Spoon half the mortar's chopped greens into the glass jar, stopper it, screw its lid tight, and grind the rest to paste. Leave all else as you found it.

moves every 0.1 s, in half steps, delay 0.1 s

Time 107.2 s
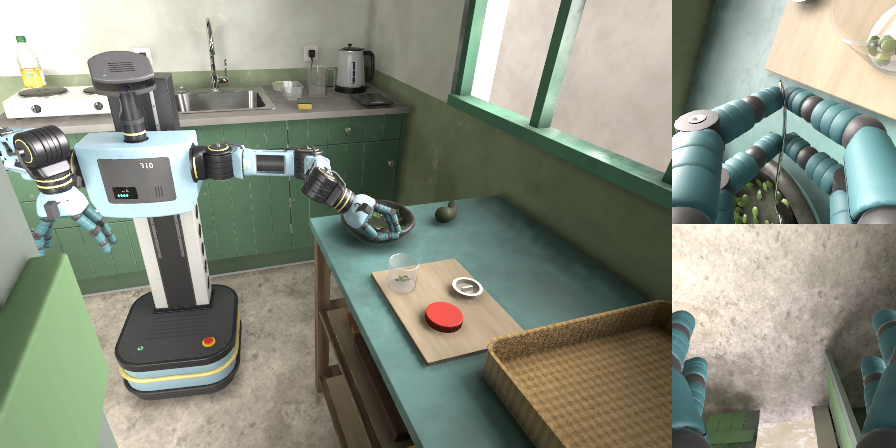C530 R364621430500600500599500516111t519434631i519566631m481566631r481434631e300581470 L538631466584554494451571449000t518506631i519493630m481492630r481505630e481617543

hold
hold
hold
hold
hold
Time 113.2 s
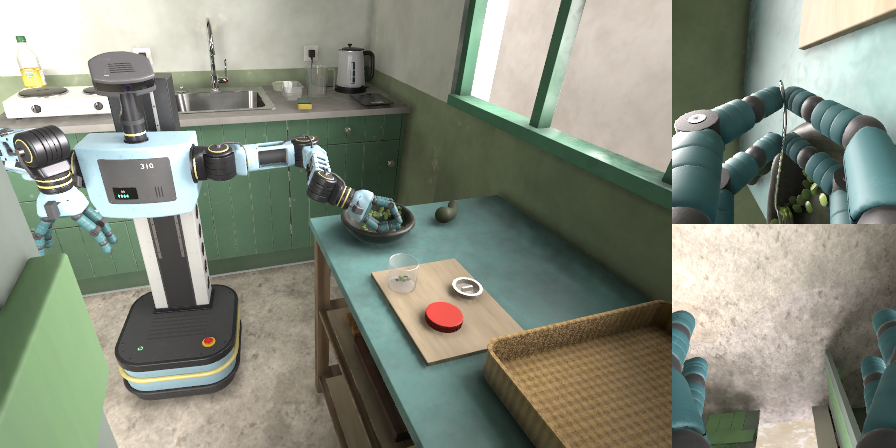C530 R364621430500600500599500516111t519434631i519566631m481566631r481434631e300581470 L542633483595529485469594486000t518506631i519493630m481492630r481505630e477616568

L477476484534500460500
L483480490524500472500
L489488495512500484500
hold
hold
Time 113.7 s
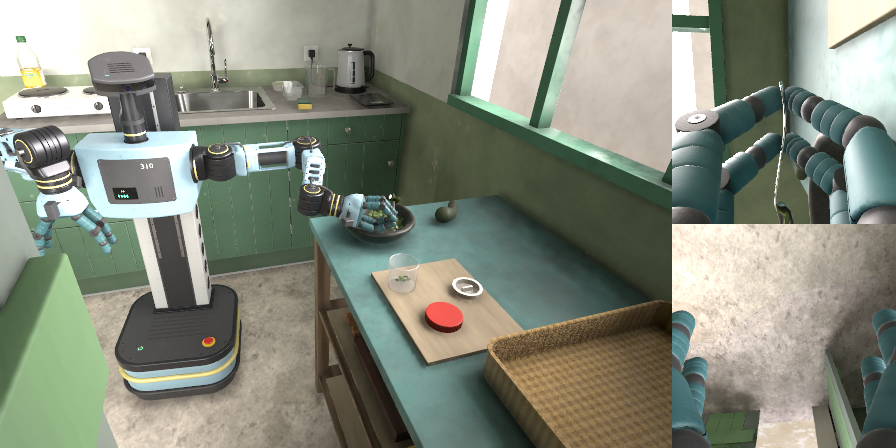C530 R364621430500600500599500516111t519434631i519566631m481566631r481434631e300581470 L539630481598515487484599498000t518506631i519493630m481492630r481505630e479616565

hold
hold
L499498502
L497496501505500496500
L496494500515500483500
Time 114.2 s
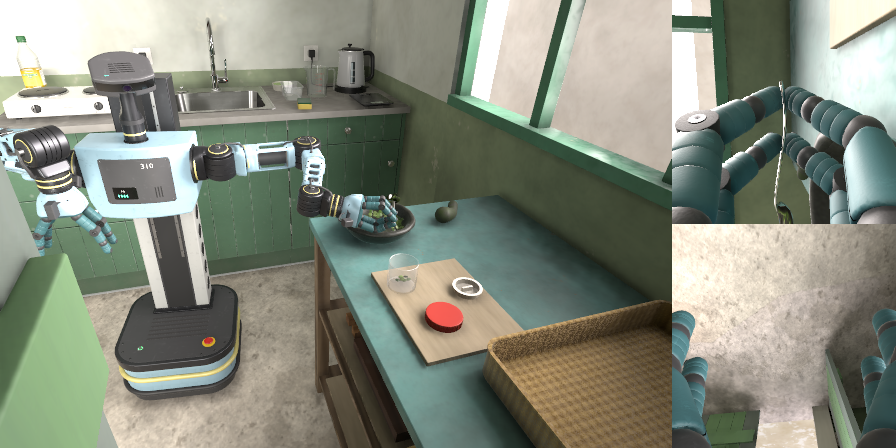C530 R364621430500600500599500516111t519434631i519566631m481566631r481434631e300581470 L539630481598515487485599499000t518506631i519493630m481492630r481505630e479616565

L491492495525500471500
L490490494530500462500
L487490490531500461500
L484490481529504464500
L477492465522512471500
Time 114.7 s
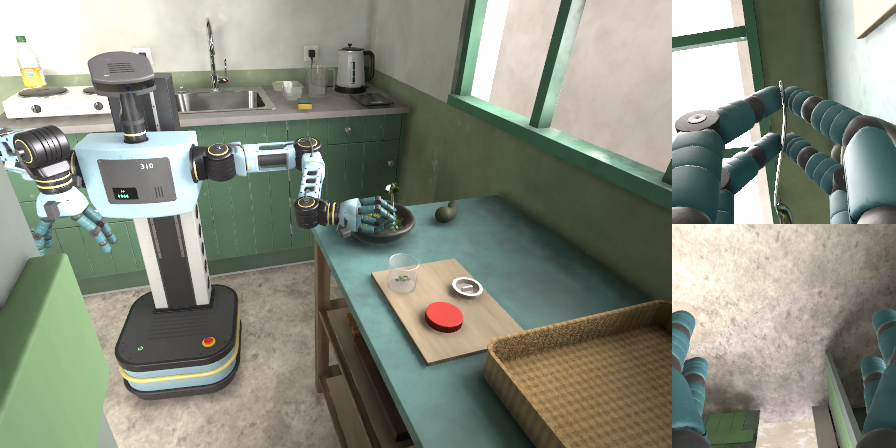C530 R364621430500600500599500516111t519434631i519566631m481566631r481434631e300581470 L538628479599493488509598519000t518506631i519493630m481492630r481505630e479616561

L468496441512522488500
L459498418503532502500
L451500404499538509500
L448502398495542511500
L447502395494542513500
